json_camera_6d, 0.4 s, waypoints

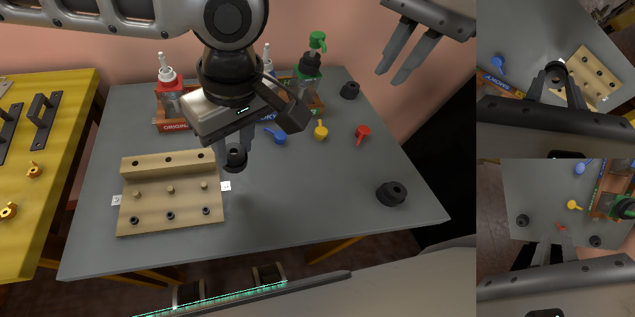R 232 -132 327, 0 56 83, -49 -73 49, 19. L -7 -13 349, 1 56 83, -83 47 -31, 36. Base. Head -11 56. Camera 1210, 0 -56 -83
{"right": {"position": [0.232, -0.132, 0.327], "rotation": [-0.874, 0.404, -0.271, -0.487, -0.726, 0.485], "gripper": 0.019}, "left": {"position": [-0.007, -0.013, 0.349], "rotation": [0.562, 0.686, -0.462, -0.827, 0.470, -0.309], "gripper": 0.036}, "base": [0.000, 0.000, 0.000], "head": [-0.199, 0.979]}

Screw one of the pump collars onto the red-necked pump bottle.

{"right": {"position": [0.232, -0.132, 0.327], "rotation": [-0.874, 0.404, -0.270, -0.487, -0.726, 0.485], "gripper": 0.019}, "left": {"position": [-0.055, -0.100, 0.338], "rotation": [0.873, 0.403, -0.274, -0.487, 0.728, -0.483], "gripper": 0.030}, "base": [0.000, 0.000, 0.000], "head": [-0.199, 0.979]}
